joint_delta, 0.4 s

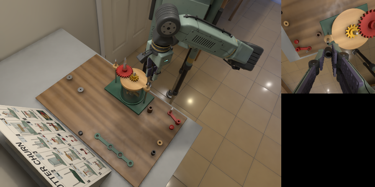R joints -63 108 54 118 -125 -110 149, 557 -11 244, 0 0 -100, -60 -80 0, 15. Torso joints 618. Base. Camera 1025 50 807, -54 -11 -84, -36 93 11

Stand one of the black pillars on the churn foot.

R511498512495511504500494
